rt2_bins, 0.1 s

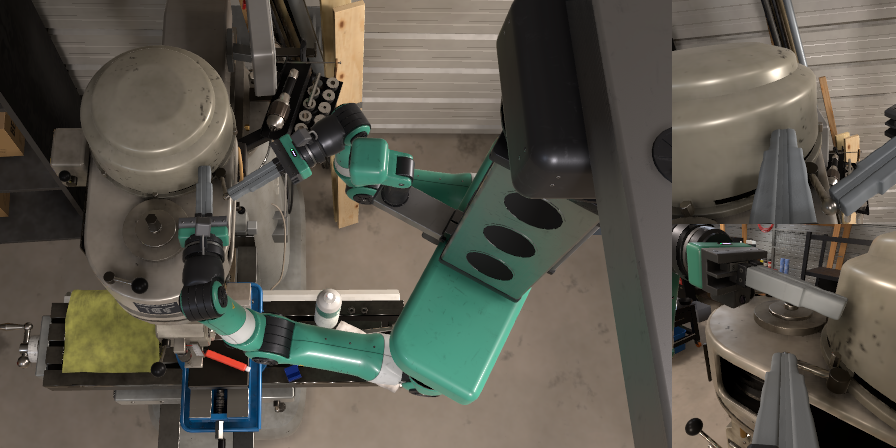R 456 131 1791, 50 84 -21, 86 -51 0, 0. L 509 143 1838, 54 -83 -14, -84 -54 0, 0. Base. Camera 87 556 3078, 13 -34 -93, -87 -49 5

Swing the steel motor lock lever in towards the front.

0 126 125 129 128 128 128 255 124 134 129 128 128 128 255 128 128 128
